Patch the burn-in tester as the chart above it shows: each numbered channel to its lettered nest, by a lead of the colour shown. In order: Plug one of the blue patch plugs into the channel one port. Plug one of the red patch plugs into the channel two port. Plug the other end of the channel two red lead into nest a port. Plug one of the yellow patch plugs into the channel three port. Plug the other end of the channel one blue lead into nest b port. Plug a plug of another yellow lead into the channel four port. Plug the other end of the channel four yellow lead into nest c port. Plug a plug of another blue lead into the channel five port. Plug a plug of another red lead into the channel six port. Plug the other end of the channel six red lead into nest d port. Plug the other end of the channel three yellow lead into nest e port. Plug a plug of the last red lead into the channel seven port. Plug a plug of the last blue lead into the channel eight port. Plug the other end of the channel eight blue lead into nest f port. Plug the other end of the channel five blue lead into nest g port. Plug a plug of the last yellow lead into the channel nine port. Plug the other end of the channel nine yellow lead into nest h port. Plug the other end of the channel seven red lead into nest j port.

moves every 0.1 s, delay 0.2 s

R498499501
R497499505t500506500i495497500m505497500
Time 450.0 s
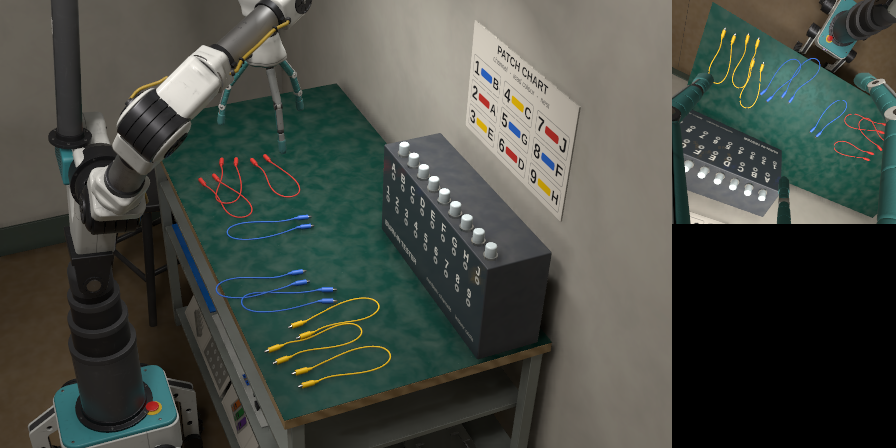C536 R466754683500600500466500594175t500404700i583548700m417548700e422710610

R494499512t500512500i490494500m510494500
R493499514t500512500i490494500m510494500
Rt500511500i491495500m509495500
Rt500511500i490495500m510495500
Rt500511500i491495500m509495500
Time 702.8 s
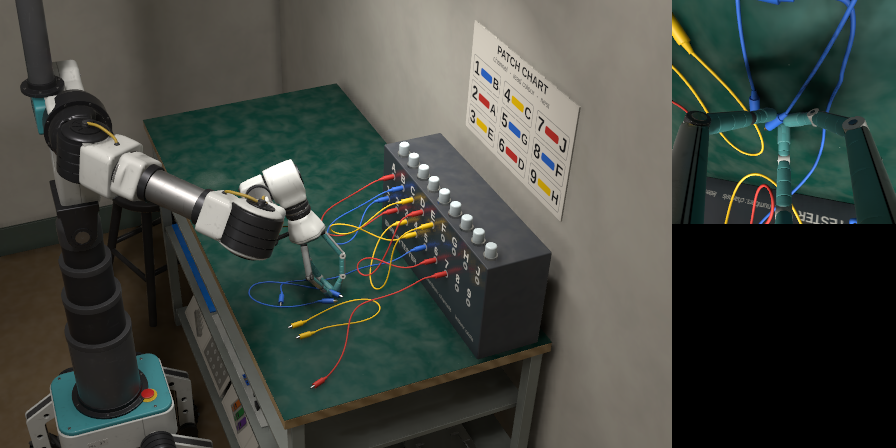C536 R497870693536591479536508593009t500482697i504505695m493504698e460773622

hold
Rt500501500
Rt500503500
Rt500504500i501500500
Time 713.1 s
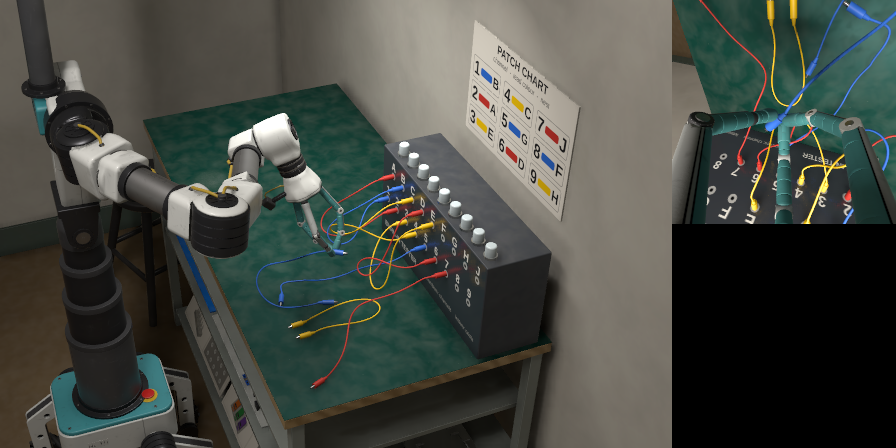C536 R498826679539591488501513599004t500485698i502503696m494504698e445755600

R541504460495478500500
R550523461495479500500e481507483
R554533462495480499500
R555535463496480499500t500512496i489492495m517490492
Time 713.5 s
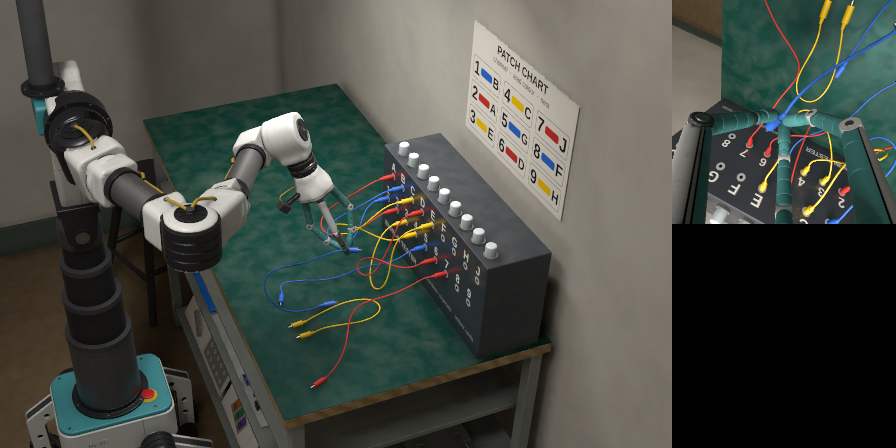C536 R511825665541591493475518595004t500485698i502503696m494504698e435756592

R555535465496481498500t500514495i487490493m519489490
R559533472496483498500t500516495i484489492m522487489
R562531483497485498500t500517494i483488491m523487488
R562525498498488498500m523486488
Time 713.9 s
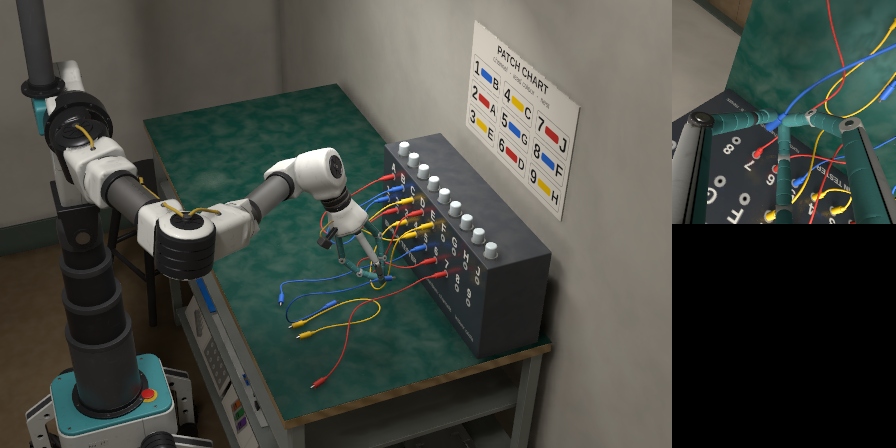C536 R527835656542591497458522588004t500485697i502503696m494504698e434758591

R560518509498492498500t500517494e536501533
R550510515i483488491e532499532
R538504515499498499500
R523500510
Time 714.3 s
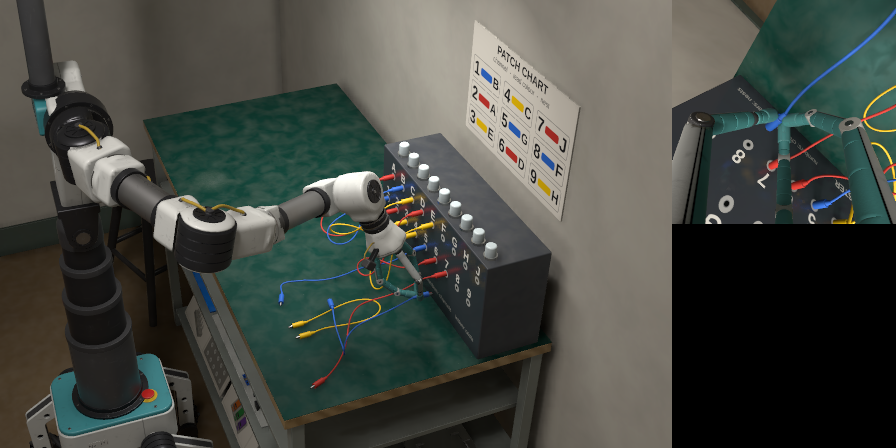C536 R546842656543590500449524583004t500485697i502503696m494503698e444758600

Rt500511497i490492496m516491493
hold
R500498501
hold
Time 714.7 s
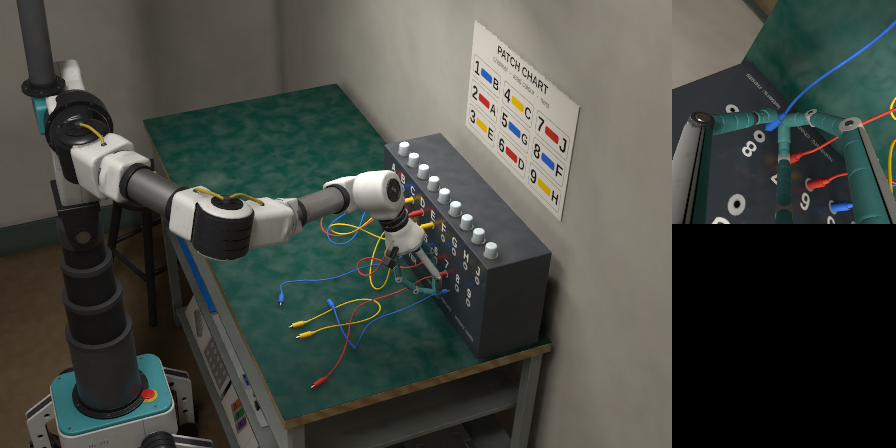C536 R552843659543590500449524582004t500485698i503503697m494504699e449758604

Ri489492495
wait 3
R498498501
hold
hold
R500498501t500515495i485490493m520488490
R502498502501501500500t500516495i484489492m521487489
R503497504501502500500i483489492m522487489
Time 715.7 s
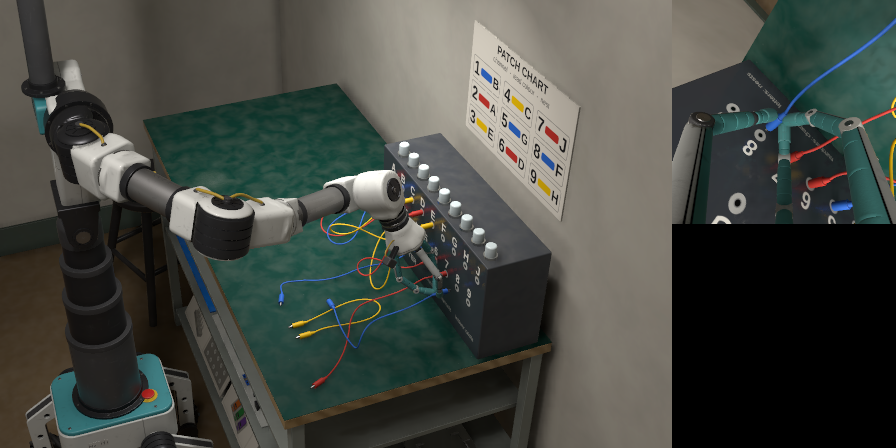C536 R553843659543590500449525582004t500485698i503503697m494504699e449758604

R504497505501502500500t500517495
R505497506501502500500t500517494
R505498505
R506498504t500516494
